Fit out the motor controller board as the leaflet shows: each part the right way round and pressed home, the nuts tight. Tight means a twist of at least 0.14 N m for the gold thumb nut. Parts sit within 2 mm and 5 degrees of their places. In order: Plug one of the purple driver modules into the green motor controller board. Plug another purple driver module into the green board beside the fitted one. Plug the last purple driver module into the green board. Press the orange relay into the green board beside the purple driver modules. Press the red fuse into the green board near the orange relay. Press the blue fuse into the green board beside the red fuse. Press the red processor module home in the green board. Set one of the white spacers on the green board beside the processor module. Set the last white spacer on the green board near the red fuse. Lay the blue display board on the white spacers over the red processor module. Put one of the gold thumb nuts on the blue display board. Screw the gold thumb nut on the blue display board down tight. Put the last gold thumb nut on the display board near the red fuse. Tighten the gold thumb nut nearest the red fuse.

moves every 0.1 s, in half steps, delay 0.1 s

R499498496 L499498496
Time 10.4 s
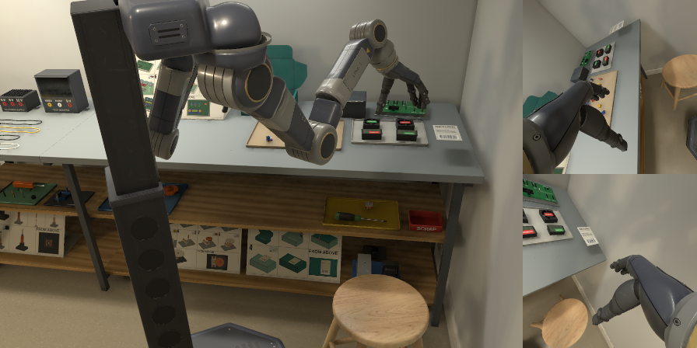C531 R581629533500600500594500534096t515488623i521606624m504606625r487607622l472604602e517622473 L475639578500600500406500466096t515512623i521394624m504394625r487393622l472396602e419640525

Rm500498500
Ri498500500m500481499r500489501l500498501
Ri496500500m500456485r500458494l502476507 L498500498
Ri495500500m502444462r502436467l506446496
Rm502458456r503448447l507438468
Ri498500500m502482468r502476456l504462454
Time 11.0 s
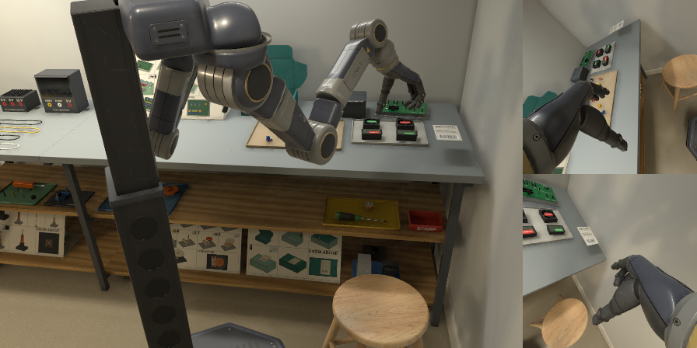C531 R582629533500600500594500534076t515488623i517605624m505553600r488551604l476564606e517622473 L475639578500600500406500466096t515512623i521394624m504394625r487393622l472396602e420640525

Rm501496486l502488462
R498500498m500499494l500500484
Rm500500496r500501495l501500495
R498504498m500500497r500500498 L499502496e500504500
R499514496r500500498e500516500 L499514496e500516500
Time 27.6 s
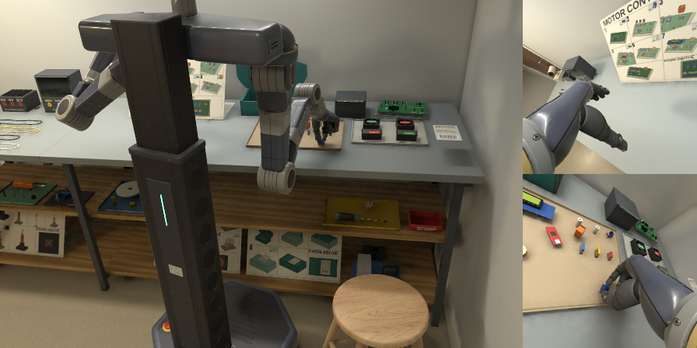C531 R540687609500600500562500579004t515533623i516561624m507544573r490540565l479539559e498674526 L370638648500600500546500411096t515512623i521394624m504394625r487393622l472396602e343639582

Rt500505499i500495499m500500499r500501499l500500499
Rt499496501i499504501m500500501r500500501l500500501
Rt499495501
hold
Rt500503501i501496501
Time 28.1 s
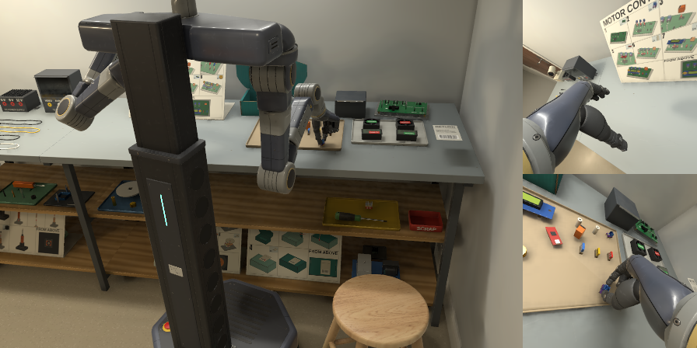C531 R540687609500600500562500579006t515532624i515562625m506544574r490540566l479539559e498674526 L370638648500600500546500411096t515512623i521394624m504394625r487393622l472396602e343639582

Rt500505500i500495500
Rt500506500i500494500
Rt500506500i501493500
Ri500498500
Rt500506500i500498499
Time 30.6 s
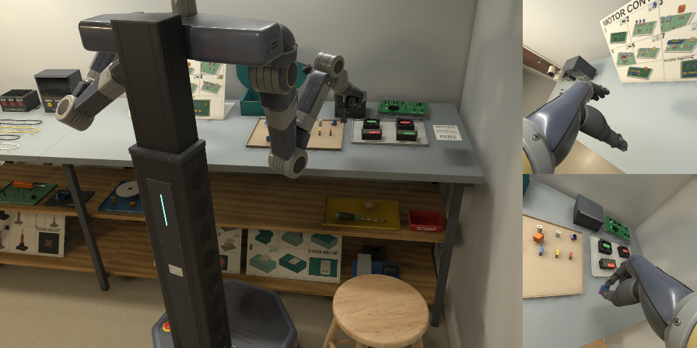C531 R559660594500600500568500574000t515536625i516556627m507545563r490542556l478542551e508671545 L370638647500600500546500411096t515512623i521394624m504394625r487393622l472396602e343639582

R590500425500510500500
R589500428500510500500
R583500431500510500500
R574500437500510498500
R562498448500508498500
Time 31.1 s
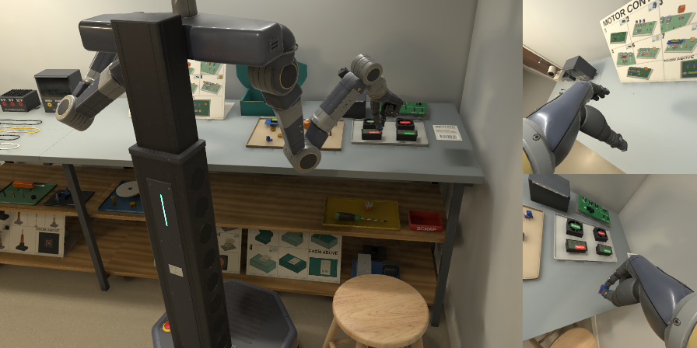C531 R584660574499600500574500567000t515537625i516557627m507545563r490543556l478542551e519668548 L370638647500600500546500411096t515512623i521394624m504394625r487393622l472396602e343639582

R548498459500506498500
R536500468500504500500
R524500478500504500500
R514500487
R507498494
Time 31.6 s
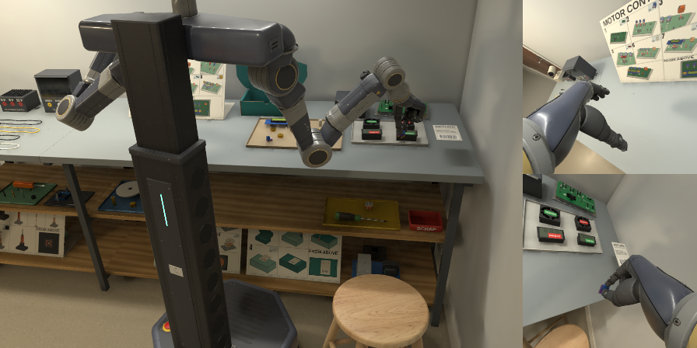C531 R596660564500600500578500563000t515537625i516557627m507545563r490543556l478542551e527665549 L370638647500600500546500411096t515512623i521394624m504394625r487393622l472396602e343639582

R502498498
hold
hold
B500500501
B501499507
B503498518
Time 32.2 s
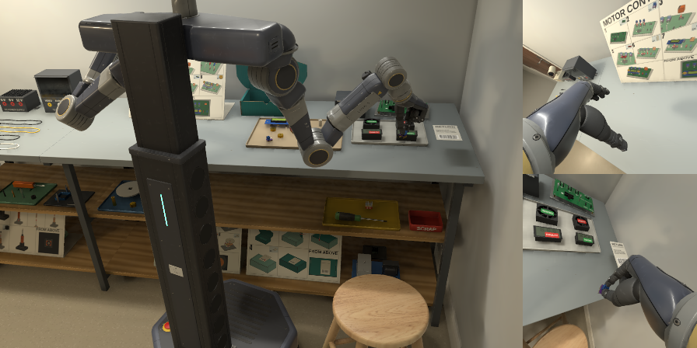C531 R597660564500600500578500563000t515537625i516557627m507545563r490543556l478542551e527664549 L370638647500600500547500412096t515512623i521394624m504394625r487393622l472396602e343639582

B506497530
B507496540
B509495549
B510494558
B512494565
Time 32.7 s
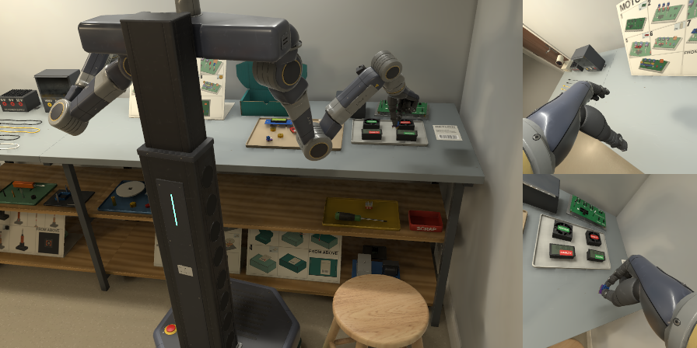C531 R595660585500600500570500572000t515537625i516557627m507545563r490543556l478542551e528664562 L359638639500600500557500418096t515512623i521394624m504394625r487393622l472396602e341639571

B513493570
B513493574
B513493577
B514492577
B514492576
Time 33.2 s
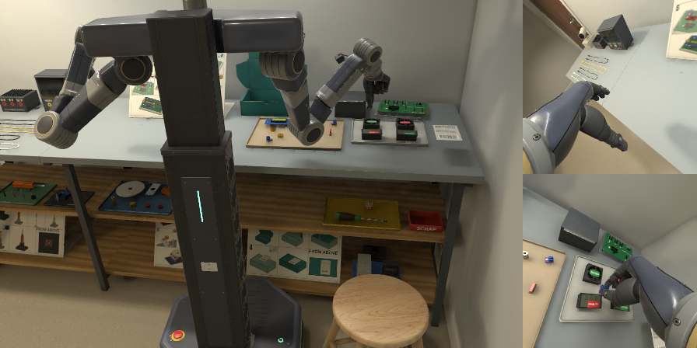C531 R582660629500600500547500588000t515537625i516557627m507545563r490543556l478542551e523664588 L340638618500600500577500437096t515512623i521394624m504394625r487393622l472396602e341639547

B513493573
B513494569
B512494563
B510494555
B508495546
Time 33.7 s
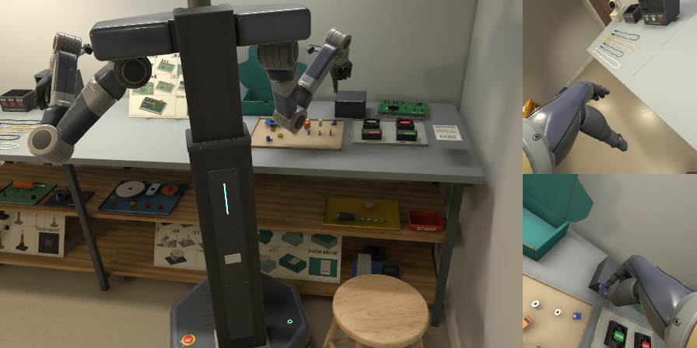C531 R557660668500600500522500598000t515537625i516557627m507545563r490543556l478542551e511664613 L327638592500600500592500460096t515512623i521394624m504394625r487393622l472396602e347639524

B506496537
B504498526
B502499515
hold
hold
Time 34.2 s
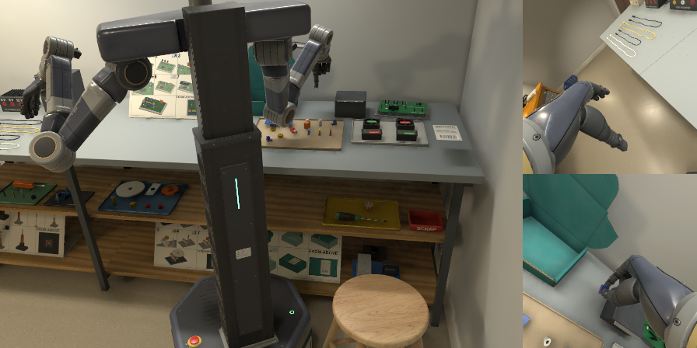C531 R542660683500600500510500600000t515537625i516557627m507545563r490543556l478542551e504664623 L324638579500600500596500472096t515512623i521394624m504394625r487393622l472396602e352639513

hold
Rt501518493
hold
hold
R512500499
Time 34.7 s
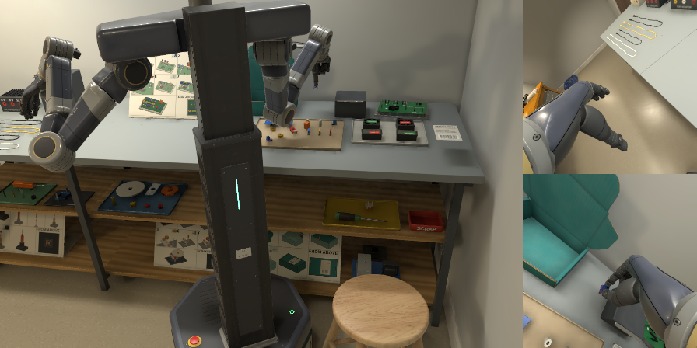C531 R542660683500600500509500600000t514537625i516557627m507545563r490543556l478542551e504664623 L324638578500600500596500472096t515512623i521394624m504394625r487393622l472396602e352639513

R529500502500502500500
R554498505498506500500
R575498508498508500500
R598500509498508500500t504518494
R615500512498510500500
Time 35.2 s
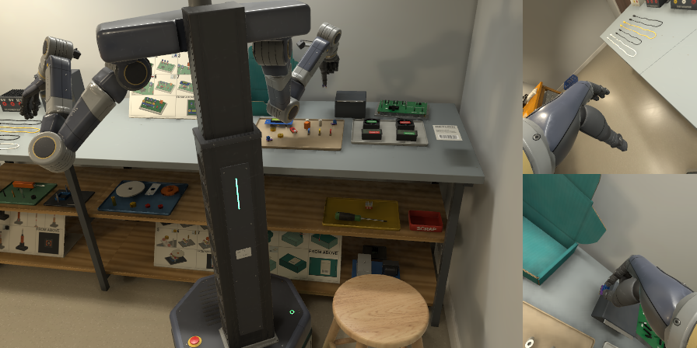C531 R553660684500600499513501599000t513537624i516556627m507545563r490543556l478542551e509661627 L324638578500600500596500472096t515512623i521394624m504394625r487393622l472396602e352639513

R623498512498512500500
R625498512498512498500
R626498514498512498500
R624500514498512498500
R621508513496514499500
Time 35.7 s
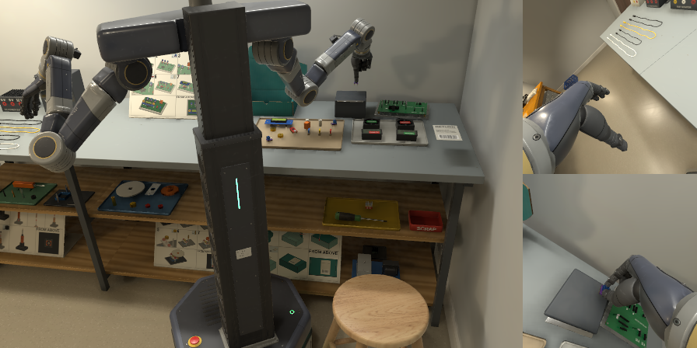C531 R586660688498600496523505597000t514536625i516556627m507545563r490543556l478542551e527649636 L324638578500600500596500472096t515512623i521394624m504394625r487393622l472396602e352639513

R615518512496514499500
R596534510500510498500
R573548507
R540554504
R515552501
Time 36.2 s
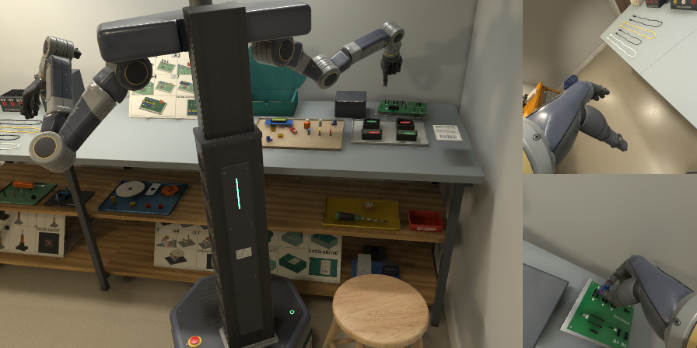C531 R614668691497600493532508594000t514536625i516556627m507545563r490543556l478542551e545634636 L324638578500600500596500472096t515512623i521394624m504394625r487393622l472396602e352639513

R502540500
R500522498t504519494
R500508498
R500502498
hold
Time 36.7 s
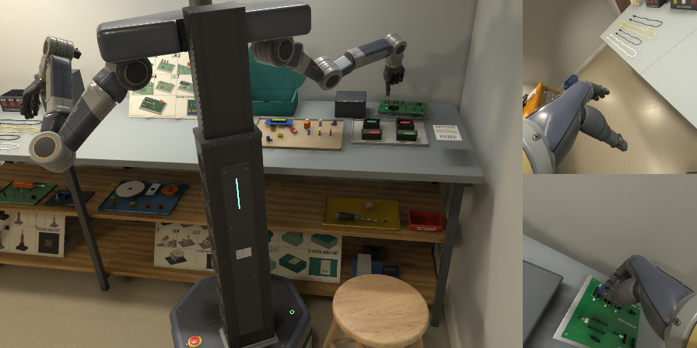C531 R616677692498600493532507594000t515536625i516556627m507545563r490543556l478542551e545636634 L324638579500600500596500472096t515512623i521394624m504394625r487393622l472396602e352639513

hold
hold
hold
R498498498
hold
R498498498
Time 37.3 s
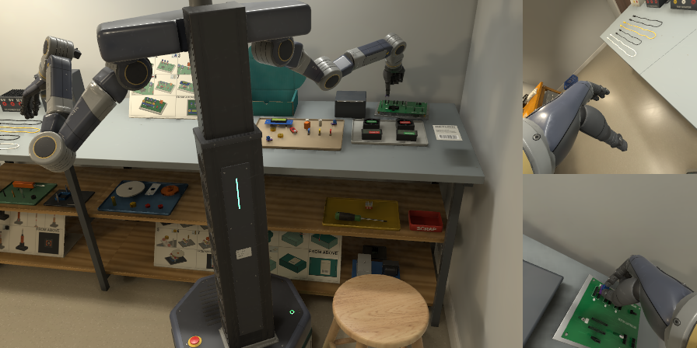C531 R616677692498600494532507594000t515536625i516556627m507545563r490543556l478542551e545636634 L324638578500600500596501472096t515512623i521394624m504394625r487393622l472396602e352639513

hold
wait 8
Re496494509
Re490486521
Re487480527
R500496498e487478527
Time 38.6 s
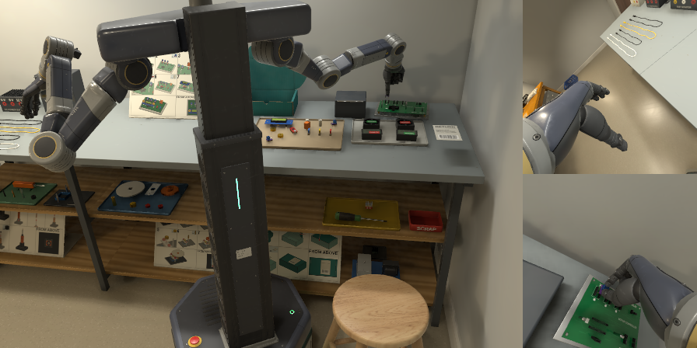C531 R616677692498600494532507594000t515536625i516556627m507545563r490543556l478542551e544635636 L324638578500600500596501472096t515512623i521394624m504394625r487393622l472396602e352639513

Re487476527
Re489476525
Re491472524
R500498498e493468524
Re490470521
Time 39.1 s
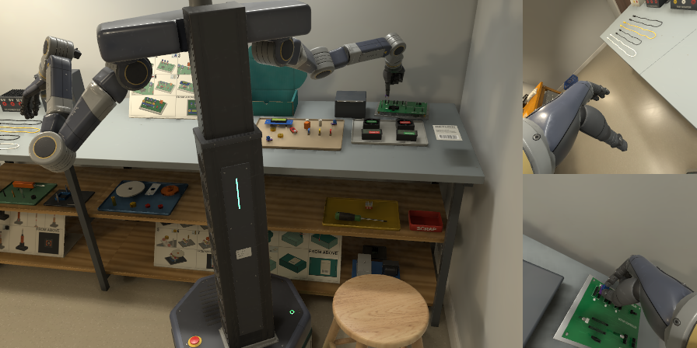C531 R616677691498600494532507594000t515536625i516556627m507545563r490543556l478542551e540628643 L324638578500600500596501472096t515512623i521394624m504394625r487393622l472396602e352639513

Re496468519
Re496466517
Re497466515
Re501460514
Re500466510
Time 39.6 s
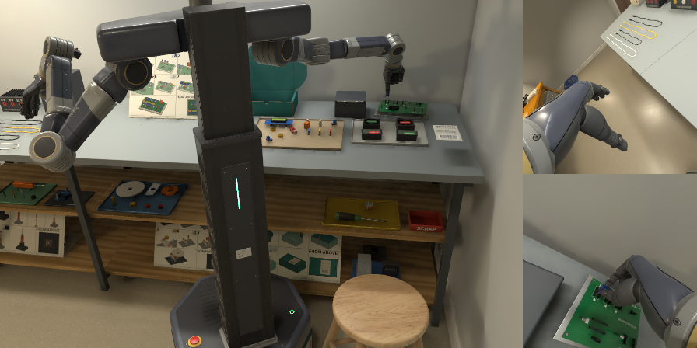C531 R616677692498600494532507594000t515536625i516556627m507545563r490543556l478542551e539619648 L324638579500600500596501472096t515512623i521394624m504394625r487393622l472396602e352639513

hold
hold
hold
hold
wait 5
R499506496500502498500
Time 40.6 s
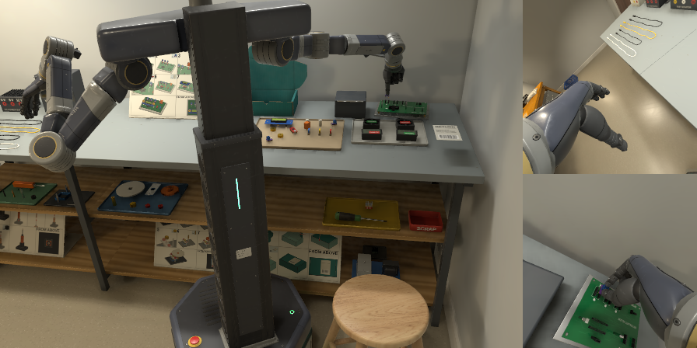C531 R616677692498600493532507594000t515536625i516556627m507545563r490543556l478542551e539615649 L324638578500600500596501472096t515512623i521394624m504394625r487393622l472396602e352639513

R499512494501502494500
R499510496501502494500
R500506498
R500504498
R500504498
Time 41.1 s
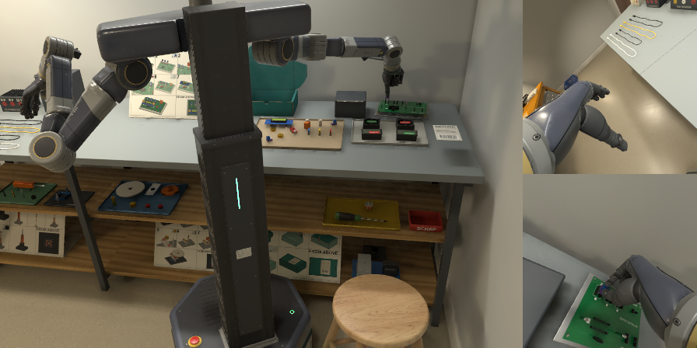C531 R616679691501600493534506594000t515536625i516556627m507545563r490543556l478542551e536617650 L324638579500600500596500472096t515512623i521394624m504394625r487393622l472396602e352639513

R500504498
R500506498
R500506498
R500508498
R500512498
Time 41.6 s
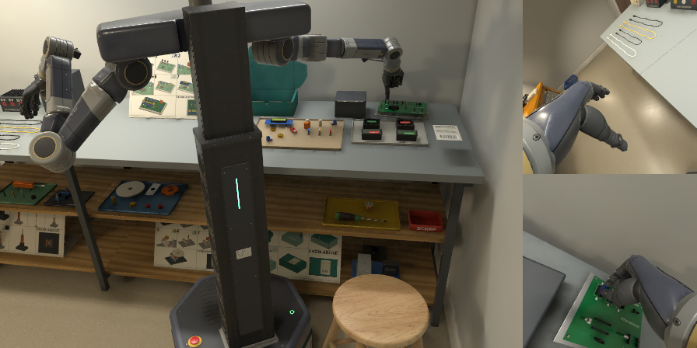C531 R616680691502600494534505594000t515536625i516556627m507545563r490543556l478542551e537617650 L324638578500600500596500472096t515512623i521394624m504394625r487393622l472396602e352639513

R500516498
R500522498
R500528498
R500532500
R500534500
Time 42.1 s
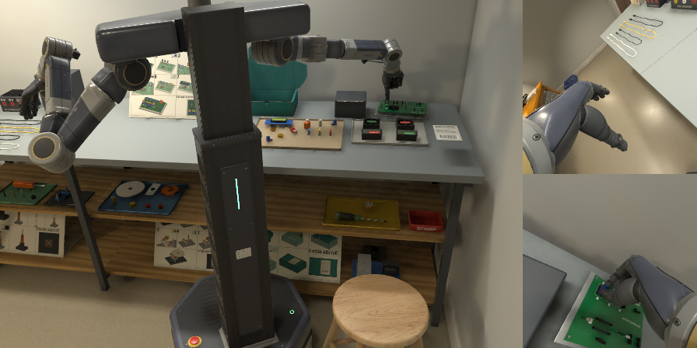C531 R616682691502600494534505594000t515536625i516556627m507545563r490543556l478542551e537618649 L323638578500600500596500472096t515512623i521394624m504394625r487393622l472396602e352639513

Rt502518493i504479492
R500528500
R502516500
R502504498
R500502498
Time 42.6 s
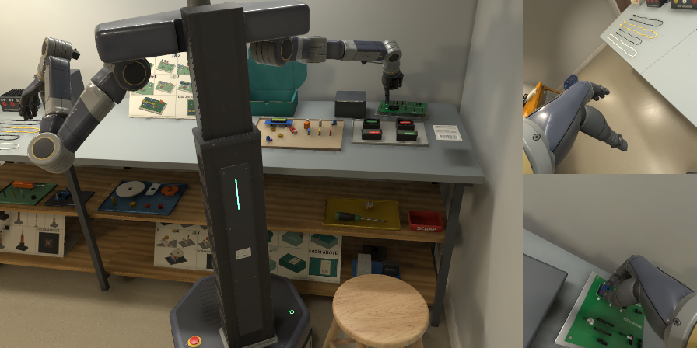C531 R616682691502600494534505594000t514536625i516556627m507545563r490543556l478542551e537619649 L323638578500600500596500472096t515512623i521394624m504394625r487393622l472396602e352639513

hold
R500502498
hold
Rt502514496i503485495
Rt501505499i501495499
Rt500499500i500501500
Rt500498500i499502500
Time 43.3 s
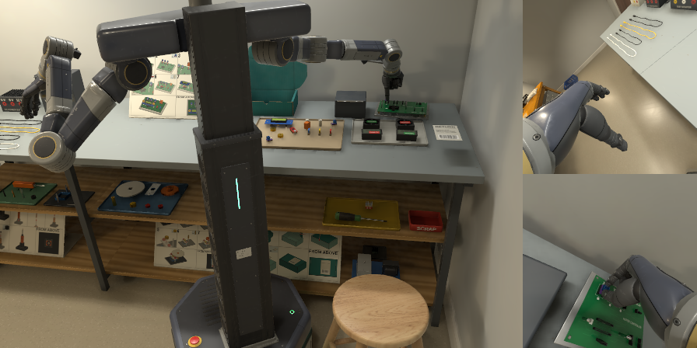C531 R616682691502600494534505594001t515535625i517556627m507545563r490543556l478542551e537619649 L324638578500600500596500472096t515512623i521394624m504394625r487393622l472396602e352639513

Rt500496500i499503500
Rt500496500i499505500
Rt500488499i498516498m500499505r500498504l500498504
Rt500486499i498521497m500499506l500499503
Rt501486500i499515498m500499504r500498507l501498506
Rt500498500i500502499m500498504l500500503
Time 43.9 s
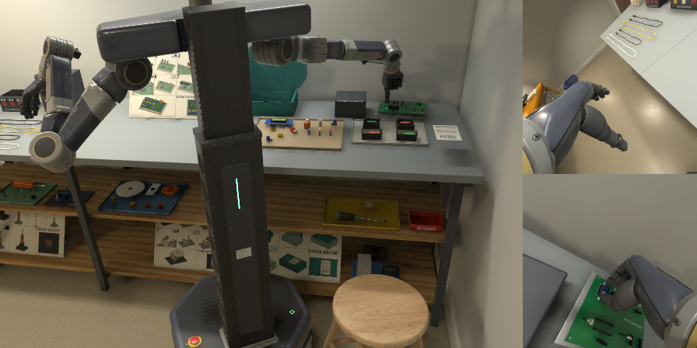C531 R616683691501600493534506594017t515524624i515567626m507544567r490542559l478540554e537619649 L324638578500600500596500472096t515512623i521394624m504394625r487393622l472396602e352639513

Rt501504501i501495501m500500505l500500503
Rt500506500i501494500m500500505r500500502l500500502
Rt500504500r500500502
Rr500500502
Rm499500501l501500501
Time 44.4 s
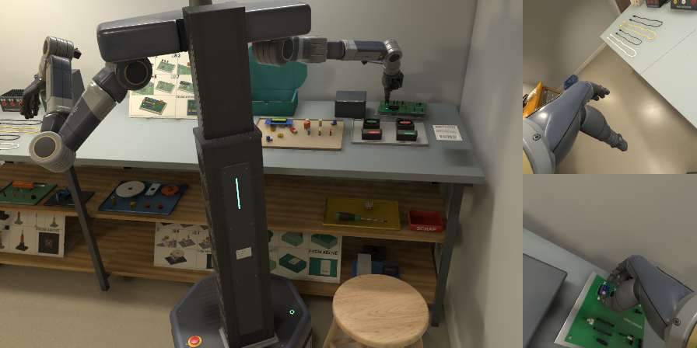C531 R616683691501600493534506594017t515525624i515569625m507543573r490541565l478540558e537619649 L324638578500600500596501472096t515512623i521394624m504394625r487393622l472396602e352639513

R500494498r500499501
R500490498
R500484498l500499501
R500480498
R500476498e499484506
R500470498e497480507
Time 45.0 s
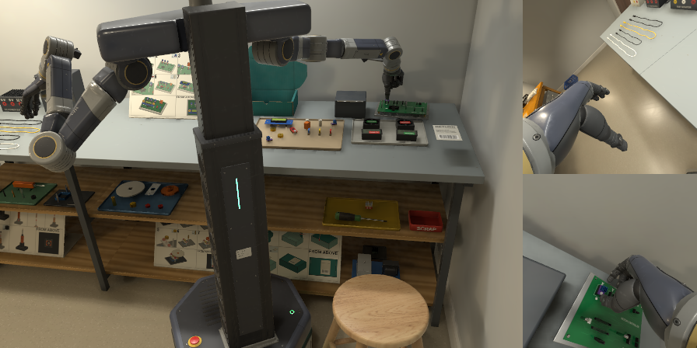C531 R616680691501600494534506594016t515525624i515569625m506543574r490540566l479539560e536618650 L324638578500600500596501472096t515512623i521394624m504394625r487393622l472396602e352639513

R495450495e492476512
R488432490500502500500e477474517
R468428476502512500500e445474530
R444436461502526500500e414482539
R423460449504540501500e387498537
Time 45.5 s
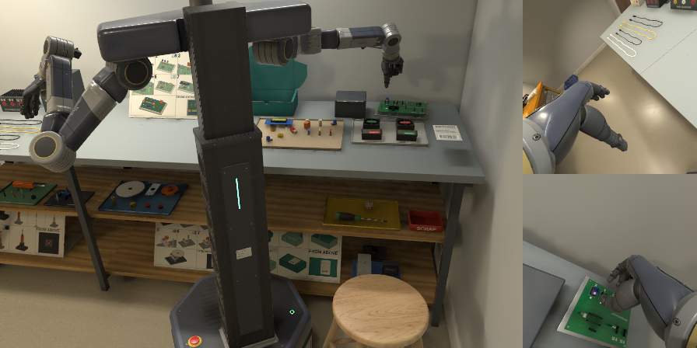C531 R613666689502600494538505593016t515525624i515569625m506543574r490540566l479539560e530611655 L324637578499600500596501472096t515512623i521394624m504394625r487393622l472396602e352639513

R413482439504548501500e375508527
R408494434504550499500e368514514
R408498432504550499500e369514502
R406502432502550502500e373510491
R406504432500550502500e375508478
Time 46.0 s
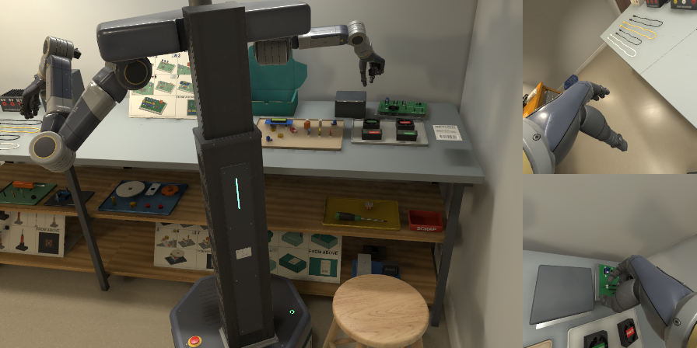C531 R589660673501600499573499568016t515525624i515569625m506543574r490540566l479539560e496613660 L324638578499600500596501472096t515512623i521394624m504394625r487393622l472396602e352639513

R408504434498550502500e376504467
R410506436498550502500e380500456
R418524442500548502500e390504448
R432542451500542500500e408512444
R454562465498526500500e438524452
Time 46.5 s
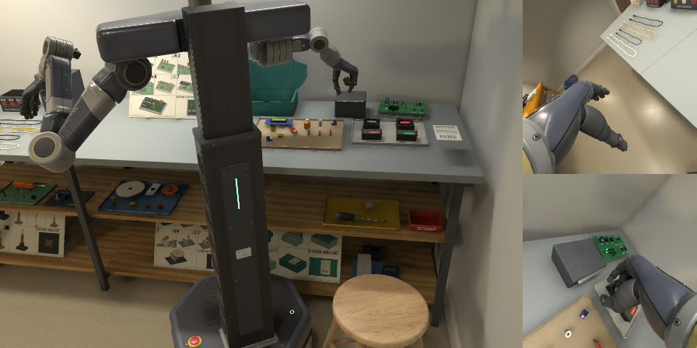C531 R564662656500600501596500528016t515525624i515569625m506543574r490540566l479539560e463614650 L324638578500600500596500472096t515512623i521394624m504394625r487393622l472396602e352639513

R473574477e468536464
R489570488e485536477
R499558496
R502538500
R502522500
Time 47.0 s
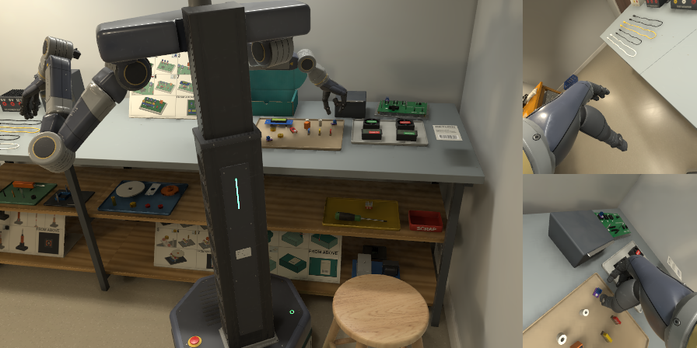C531 R557679651500600500599500517016t515525624i515569625m506543574r490540566l479539560e454622641 L324638578500600500596500472096t515512623i521394624m504394625r487393622l472396602e352639513

R502510498
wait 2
R502500500
hold
R504500501
R504502501
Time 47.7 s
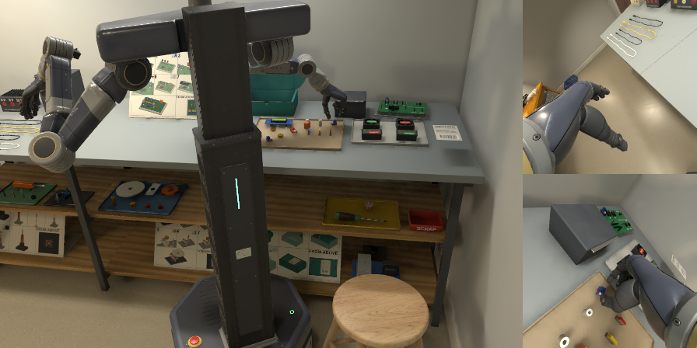C531 R556682651500600500599500517016t515525624i515569625m506543574r490540566l479539560e455624641 L324638578500600500596500472096t515512623i521394624m504394625r487393622l472396602e352639513

hold
hold
hold
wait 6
R502508498500504500500t500505500i500496500
R503518495500508500500
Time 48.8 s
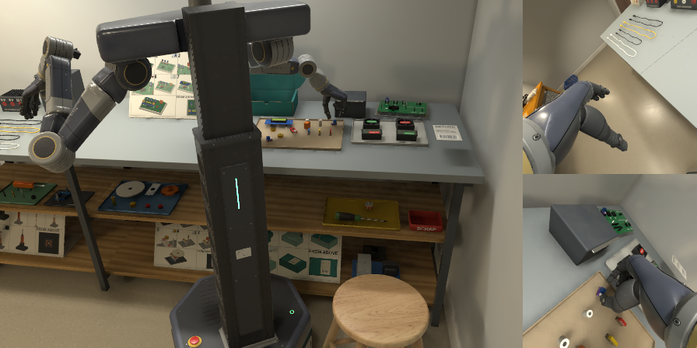C531 R557683651500600500599500517016t515525624i515568625m506543574r490540566l479539560e455624641 L324638578500600500596500472096t515512623i521394624m504394625r487393622l472396602e352639513

R503520495i500496500
R501516496t500502499
R502510498t501507498i501493498m500500498r500501498l500501498
R502504500t500502500i500498500m501500500r500501500l501500500
Rt500506499i500494498m500500499r500500499l500500499
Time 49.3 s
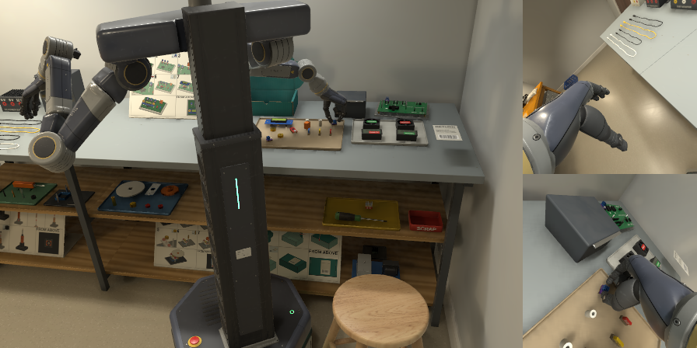C531 R557687651500600500599500514005t516533623i516562624m506543573r490540565l478539559e455626640 L324638578500600500596500472096t515512623i521394624m504394625r487393622l472396602e352639513

Rt500510497i501490497m500500497r500500497l500500497
Rt499497501i499502501m500500501r500500501l500500501
Rt499494502i499505502
Rt500493502i499506502m500500502r500500502l500500502
Ri500502501m500501501r500500501
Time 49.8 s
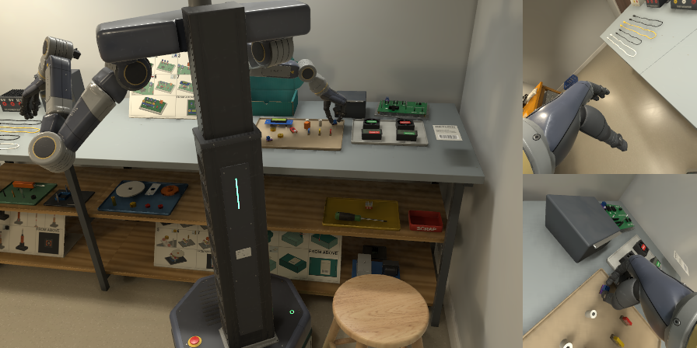C531 R557687651500600500599500514006t515532624i515563625m506543574r490540566l479539560e455626640 L324638578500600500596500472096t515512623i521394624m504394625r487393622l472396602e352639513

Rt500506500i500494500
Ri501493500
Ri501492499
Rt500506499i500498499
Rt500502499i500496499
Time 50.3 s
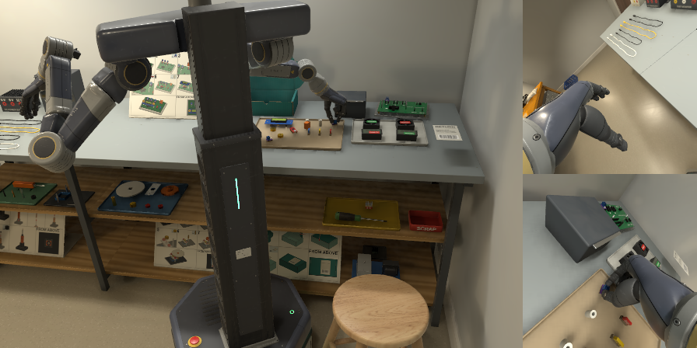C531 R557687651500600500599500514002t515535625i516558626m506544574r490540566l478539559e455625640 L324638578500600500596500472096t515512623i521394624m504394625r487393622l472396602e352639513

Rt501508497i501491497m500500499r500500499
Rt502513496i503485495m500500497r500500497l501500497
Rt502517494i503482493
Rm500500497r500500497
Rm500500497r500500497l501501498
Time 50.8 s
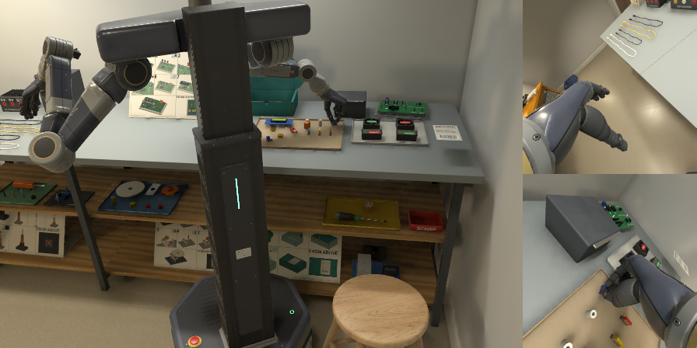C531 R557687651500600500599500514000t515536624i516557625m506544572r490540563l479539557e455625640 L324638578500600500596500472096t515512623i521394624m504394625r487393622l472396602e352639513

R502498498i503484494m500500497l501501498
R502492498m500500497r500500497l500500498
R502486500m500500497r500500497l500500498
R502478500
R502466500m500500497r500501497l500501498
